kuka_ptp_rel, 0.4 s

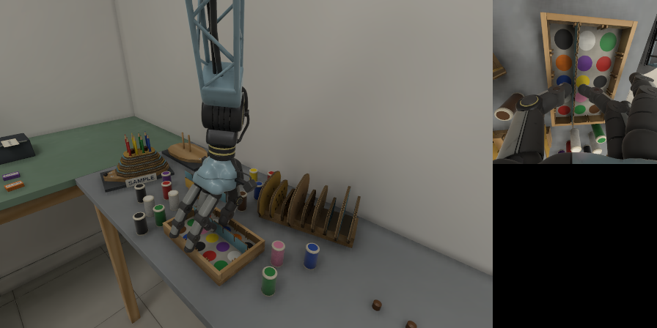R joints 24 53 31 107 -41 38 -139, 662 -1 53, -11 1 -99, -98 14 11, 10, tips 0 -18 175, 30 103 172, 0 16 177, -30 103 172. Torso joints 584. Base. Camera 291 -358 477, 72 53 -45, 60 -80 2

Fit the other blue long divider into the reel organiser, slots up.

PTP_REL {A1 0.66, A2 -1.62, A3 1.22, A4 0.30, A5 1.09, A6 1.44, A7 -0.60}
GRIP(13.8)
SET_thumb({thumb_x 0.0, thumb_y -0.5, thumb_z 1.0})
SET_index({index_x 0.0, index_y 10.0, index_z -7.8})
SET_ring({ring_x 0.0, ring_y 10.0, ring_z -7.9})
